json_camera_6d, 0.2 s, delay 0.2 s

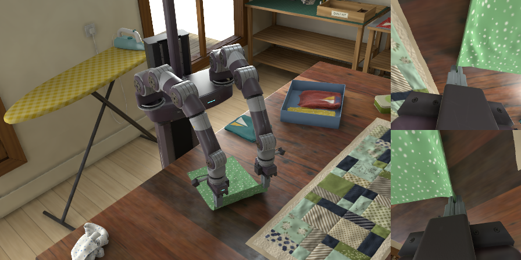R 93 296 1580, 7 83 55, 40 48 -78, 5. L 298 231 1648, 9 82 56, -40 -49 77, 2. Base. Camera 1214, -9 -82 -56
{"right": {"position": [0.093, 0.296, 1.580], "rotation": [0.912, -0.277, 0.302, 0.404, 0.483, -0.777], "gripper": 0.005}, "left": {"position": [0.298, 0.231, 1.648], "rotation": [-0.910, 0.297, -0.289, -0.404, -0.488, 0.773], "gripper": 0.002}, "base": [0.000, 0.000, 0.000]}

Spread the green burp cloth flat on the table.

{"right": {"position": [0.105, 0.332, 1.578], "rotation": [0.911, -0.289, 0.293, 0.403, 0.478, -0.781], "gripper": 0.000}, "left": {"position": [0.310, 0.267, 1.648], "rotation": [-0.911, 0.290, -0.293, -0.404, -0.483, 0.777], "gripper": 0.000}, "base": [0.000, 0.000, 0.000]}
